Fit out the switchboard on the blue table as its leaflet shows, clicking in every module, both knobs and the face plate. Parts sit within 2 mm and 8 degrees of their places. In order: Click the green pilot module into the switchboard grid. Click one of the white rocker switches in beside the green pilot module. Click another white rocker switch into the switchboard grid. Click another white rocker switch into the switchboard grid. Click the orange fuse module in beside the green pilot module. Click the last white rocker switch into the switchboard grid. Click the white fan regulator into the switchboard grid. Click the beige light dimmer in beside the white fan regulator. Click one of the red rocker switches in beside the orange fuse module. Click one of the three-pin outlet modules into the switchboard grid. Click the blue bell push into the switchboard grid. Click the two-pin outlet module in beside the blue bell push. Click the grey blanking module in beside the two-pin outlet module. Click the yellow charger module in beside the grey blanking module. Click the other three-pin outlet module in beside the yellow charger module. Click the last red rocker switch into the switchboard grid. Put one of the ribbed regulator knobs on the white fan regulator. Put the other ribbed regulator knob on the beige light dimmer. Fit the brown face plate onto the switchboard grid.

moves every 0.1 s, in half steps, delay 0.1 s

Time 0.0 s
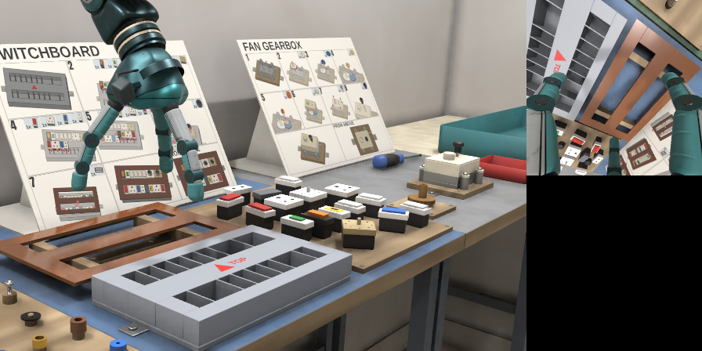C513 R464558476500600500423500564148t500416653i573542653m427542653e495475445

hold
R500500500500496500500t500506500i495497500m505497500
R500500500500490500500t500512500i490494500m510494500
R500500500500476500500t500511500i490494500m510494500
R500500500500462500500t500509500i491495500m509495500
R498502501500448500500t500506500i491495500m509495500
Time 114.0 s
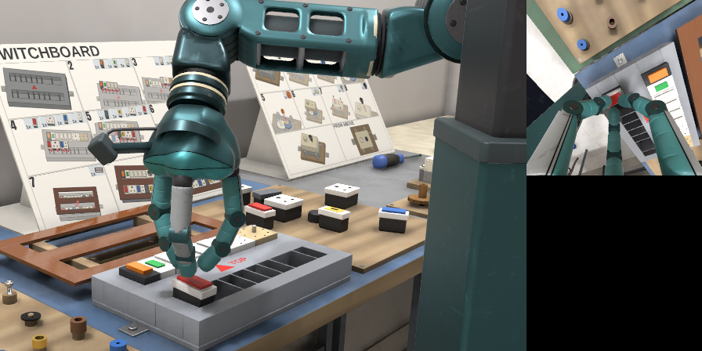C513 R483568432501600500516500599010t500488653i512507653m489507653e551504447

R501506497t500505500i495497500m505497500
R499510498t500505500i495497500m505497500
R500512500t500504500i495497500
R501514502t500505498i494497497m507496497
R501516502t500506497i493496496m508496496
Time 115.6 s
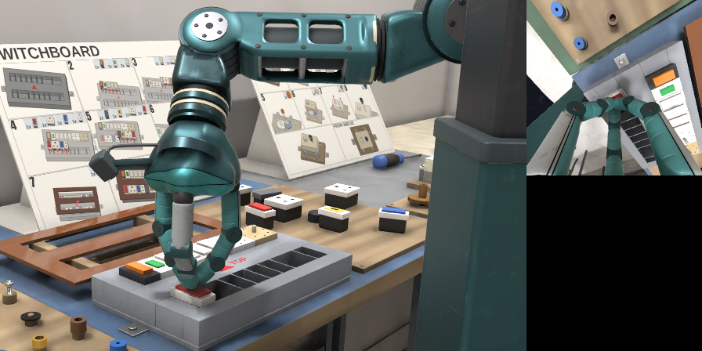C513 R483571432501600500516500599003t500488650i508505650m492505650e550504447

R514468542501512502500t500477501
R520486566500520500500t500489500
R527498593500530500500m496502500
R528502613500538500500
R533502624502542499500
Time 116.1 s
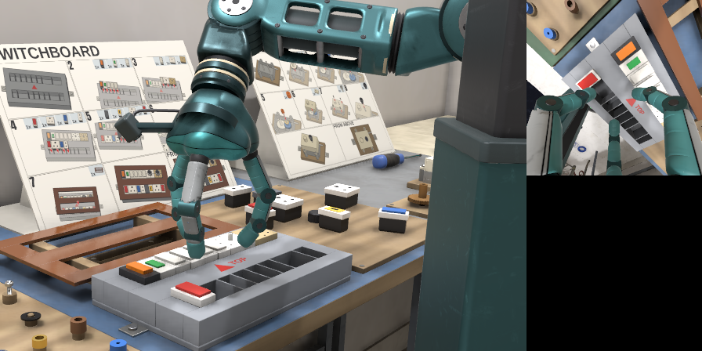C513 R488566451500600499537501593062t500460652i534520653m466520653e558504448

R534500626502544499500
R536500625502546499500
R534502626502546499500
R533502628504544498500
R533500628503542496500
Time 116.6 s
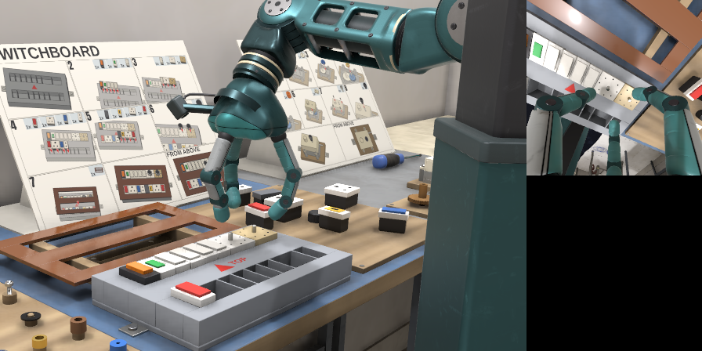C513 R497566483499600499570501571063t500460652i534520653m466520653e557504451

R532500627501540497500
R532500627502538499500
R535502628502534499500
R534504626502530499500
R530516614502526499500
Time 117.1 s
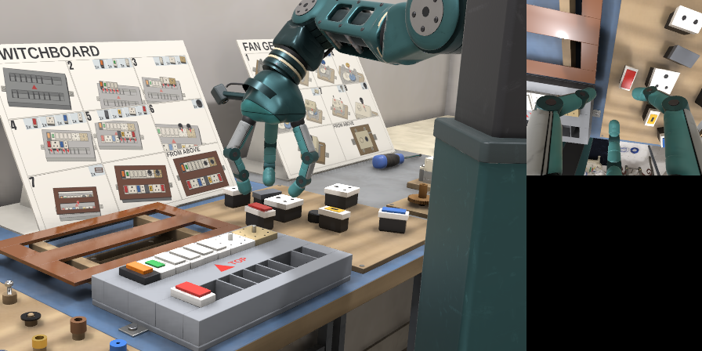C513 R505566512500600498588501548063t500460652i534520653m466520653e553503462

R525530599504520498500
R519528571504514498500
R512518543502508499500
R505506520
hold
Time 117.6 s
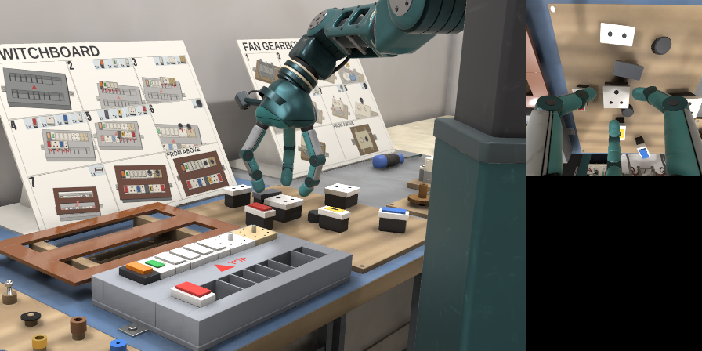C513 R510572531500600499594500535063t500460652i534520653m466520653e550498478

R500500500
hold
hold
hold
R500508500500502500500
R502518499
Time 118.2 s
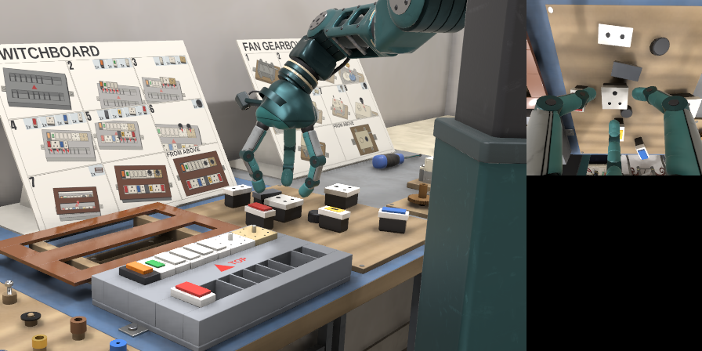C513 R510572532500600500594500535063t500460652i534520653m466520653e550498478

R502524499
R502524499t500502500i497498500m503498500
R500520500t500508500i492496500m508496500
R500512500t500501500i498499499m502499499
Rt500506499i492496498m508496498
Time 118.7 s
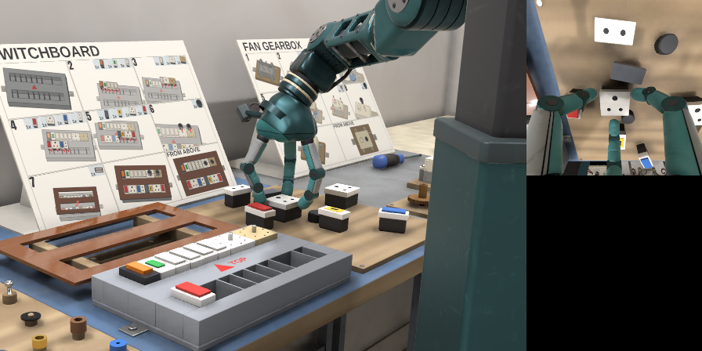C513 R511577532500600500594500534054t500465652i530517653m470517653e549497480

R500502500t500510497i487492495m512493495
Rt500514496i483490494m516491494
hold
Rm510494496
hold
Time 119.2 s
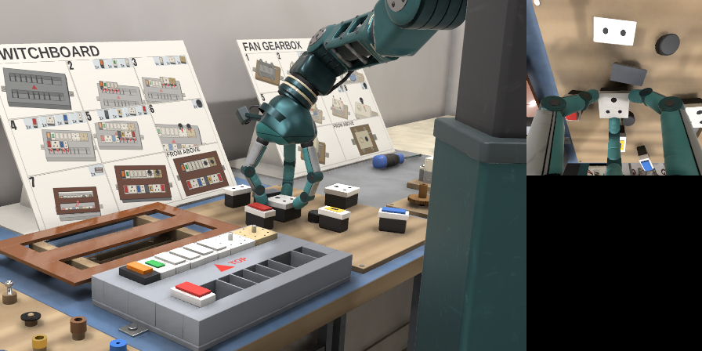C513 R511577532500600500594500534047t500466652i528516652m475514650e549497480

Ri485491494
hold
R500498500
R500486500
R500472500i486490495
R499450498i486490495
R499436494i486490495
R497440479500504500500i486490495m510494497
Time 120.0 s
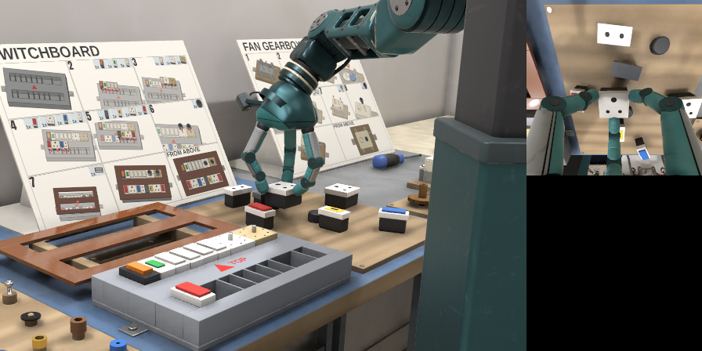C513 R510570531500600500594500534047t500466652i528516652m475514650e550498478

R492456460500506500500i486490494
R483478428500508500500i486490494
R476492405500510500500i486489494m510493496
R473500384500510500500i486489495m510493496
R471500379500508500500t500513496i486489495m510493496
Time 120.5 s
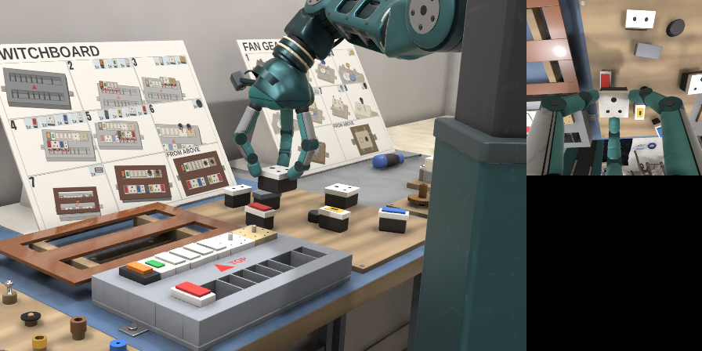C513 R507562516500600500596500528047t500466652i528516652m475514651e553502464

R471502374498506501500i486489495m510493496
R472500376i486489494m510493496
R472500376i486489494m510493496
R472500376500496500500i487489494m510493496
R471502374500494500500i487489494m510493496
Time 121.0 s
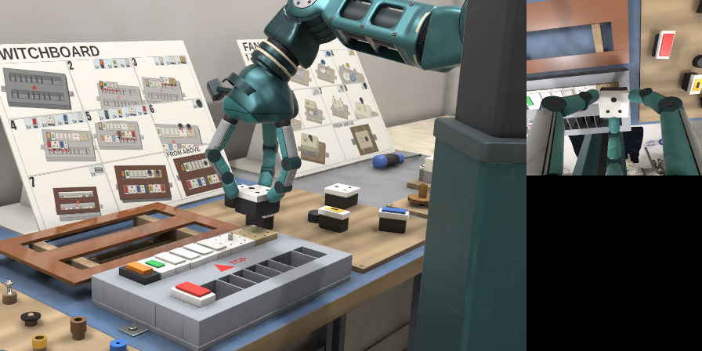C513 R499562483500600500597500525047t500466652i528516652m475514651e564504445

R471500374499492503500i487488494m510493496
R470500377499492503500i487488494m510493496
R471502379498492501500i487488494m510493496
R472512387498492501500i487488494m510493496
R476522403498494501500i487488494m510493496
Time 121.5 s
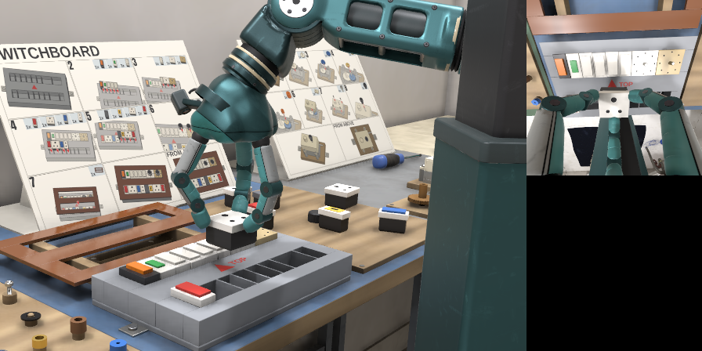C513 R492563451500600501595499531047t500466652i528516652m475514651e573504444

R482524431498496501500i487488494m509493496
R488516457i487488494m509493496
R495508480i487488494m509493496
Ri488488494m509492496
R500500500498500501500i488487494m509492496
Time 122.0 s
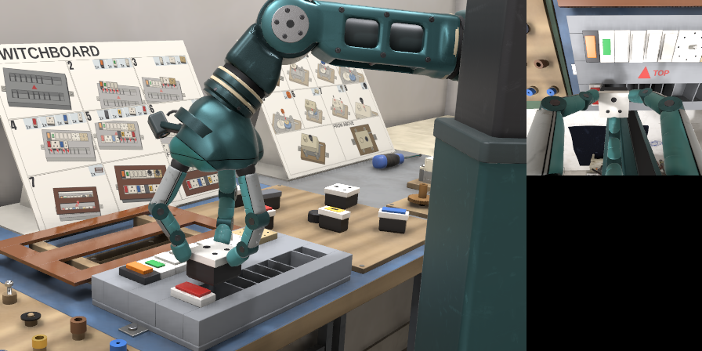C513 R488567438500600501594500534047t500466652i528516652m475514651e571504447

Ri488487494m509492496
Ri488487495m509493496
Ri488487495m509493496
Ri488487495m509493496
Ri488487494m509493496
Ri488487494m509493496
Ri488487494m509493496
R500502500i488487494m509493496
R502506499502500499500i488487494m509493496
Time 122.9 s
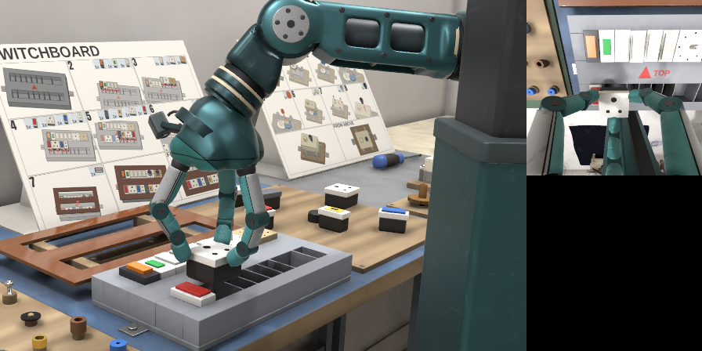C513 R488567438500600500594500534047t500466652i528516652m475514651e571504447

R504510500i488487494m508493496
R503514501503500501500i488487494m508493496
R503518501i488487494m508493496
R502520499t500514495i488487494m508493496
R500516500i488487494m508493496
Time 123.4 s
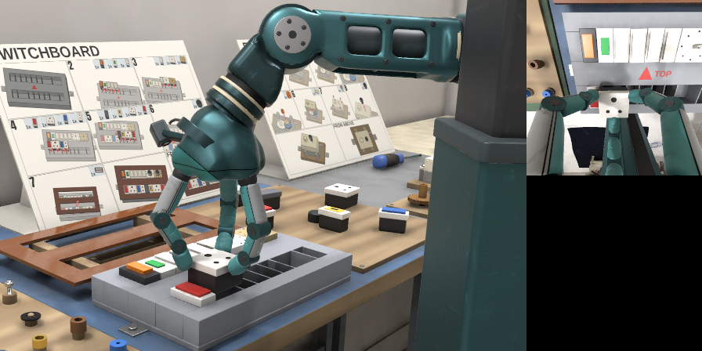C513 R489570438500600502594500534047t500466652i528516652m475514651e571504447

R500510500i488486495m508493497
Rt500513496i488486495m508493497
Ri488486494m508493497
Ri488486494m508493497
Rt500510497i490490496m506495498
Rt500504499i497496499m502498499
Rt500499500i501500500m499500500
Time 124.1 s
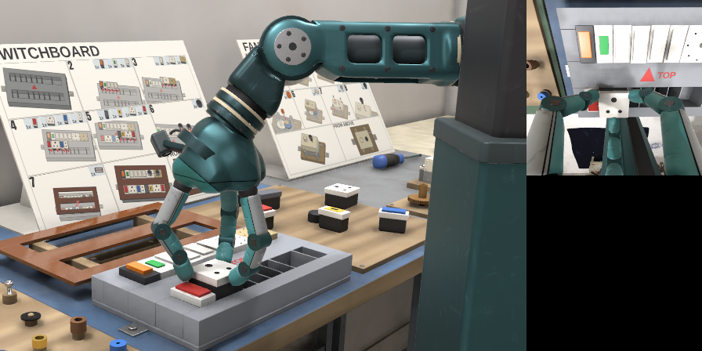C513 R489572438500600502594500534049t500465652i529517652m474515651e571504447

Rt500499500i501501500
Rt500499500i501501500m498501500
Rt500498500i502501500m498501500
Rt500497500i502501500m498501500
Rt500498500i502501500m498501500
Ri502501500m496503501
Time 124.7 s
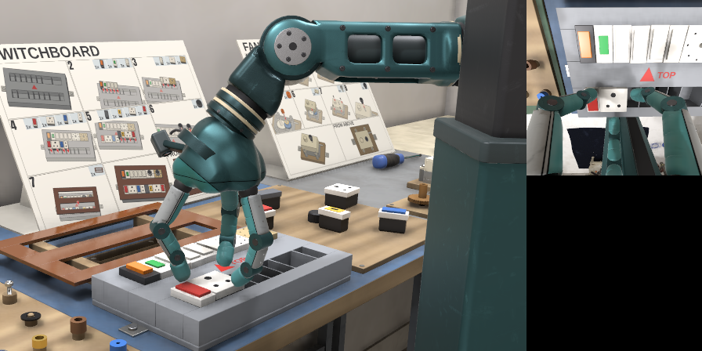C513 R489572438500600502594500534055t500462652i532518652m472516651e571504447

Rm495503501
R500498500
R500490500
R500482500t500502500i497499500m502499500
R500480500499500498500t500508500i493496500m507496500
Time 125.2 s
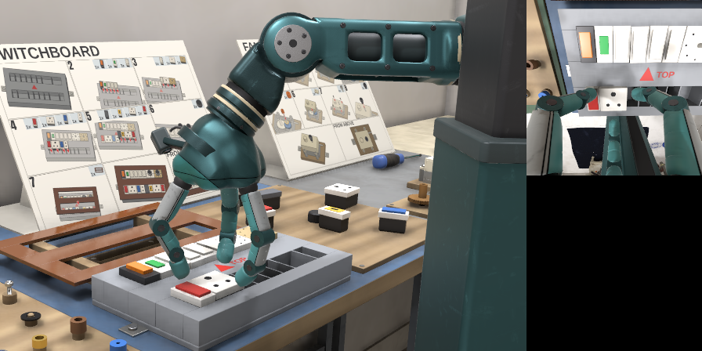C513 R489570438499600502594500534059t500462652i533519652m468519652e571504447

R500486500497500499500t500511500i490494500m510494500
R497490499t500511500i490494500m510494500
Rt500511500i489494500m510494500
R500498500t500502500i497498499m502499500
Rt500510496i486492493m513492494
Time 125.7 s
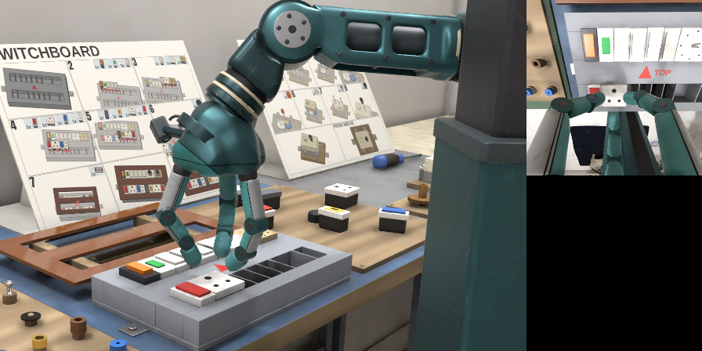C513 R489568438500600500594500534030t500477652i520512653m480511652e571504447

R500500500t500503500i496498500m503498500
R500504500
R500506500t500500502m498501503
R500506500t500507497i491495495m509495495
R500510500t500501500i501500500m500500501
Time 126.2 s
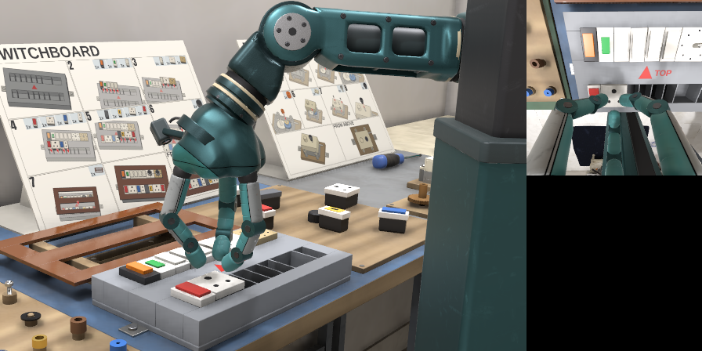C513 R489569438500600500594500534016t500483651i514508651m486508651e571504447

R500516500t500499501m498501501
R500522500i505503503
R500524500
R500524500
R500524500
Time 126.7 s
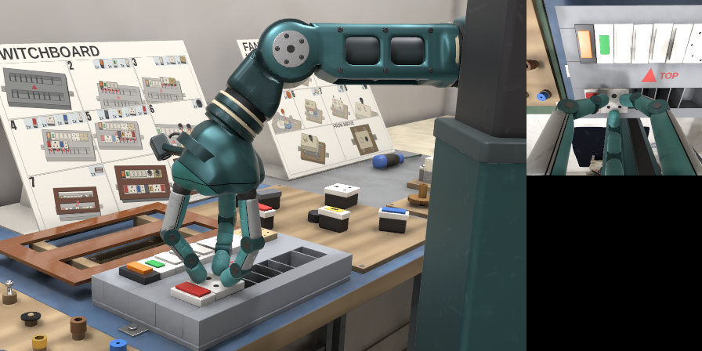C513 R489573438500600500594500534019t500482652i515509652m485509652e570504447

R501524502
hold
Rt500502499i497498499m502499499
Rt500506498i492495497m507496497
R501520502t500507497i490494495m510494495
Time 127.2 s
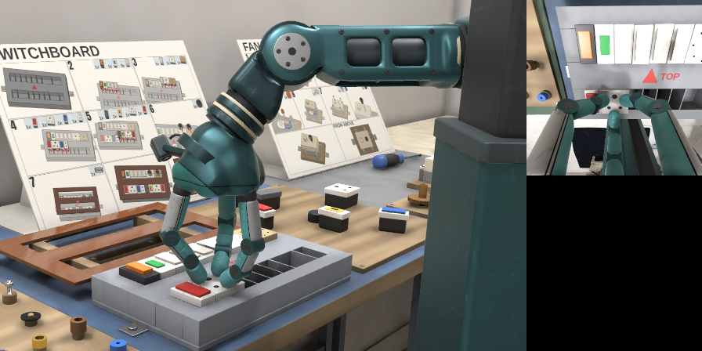C513 R488573438499600500594501534018t500483651i515509651m485509651e570504447

R505506502t500502499i496498498m504498498
R511488504t500492502i508505502m493504502
R511464508501502497500t500486504i515509505m486508505
R507444514500506500500t500488503m487507504
R514458533500514500500
